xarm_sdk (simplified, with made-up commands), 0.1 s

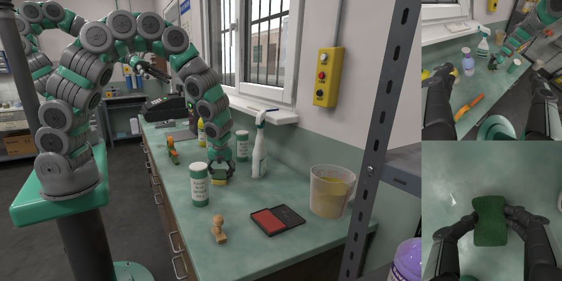R 566 -274 27, 16 30 -94, 87 -49 -1, 38, tips 0 -28 146, 12 26 147, -12 26 147. L 416 8 397, 51 -71 -49, -75 -65 16, 126, tips 0 75 145, 12 -74 147, -12 -74 147. Camera 201 -1011 464, 38 86 -34, 91 -42 -4
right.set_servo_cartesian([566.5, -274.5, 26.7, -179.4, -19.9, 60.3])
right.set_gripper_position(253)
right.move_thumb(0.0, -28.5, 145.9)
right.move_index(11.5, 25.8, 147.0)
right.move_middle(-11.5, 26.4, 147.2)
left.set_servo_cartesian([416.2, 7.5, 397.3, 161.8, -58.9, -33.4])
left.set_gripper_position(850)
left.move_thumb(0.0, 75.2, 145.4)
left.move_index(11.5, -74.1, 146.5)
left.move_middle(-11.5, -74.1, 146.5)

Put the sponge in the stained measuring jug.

right.set_servo_cartesian([576.5, -280.6, 46.7, -179.9, -20.0, 60.3])
right.set_gripper_position(153)
right.move_thumb(0.0, -24.4, 144.9)
right.move_index(11.5, 22.9, 146.5)
right.move_middle(-11.5, 23.0, 146.6)
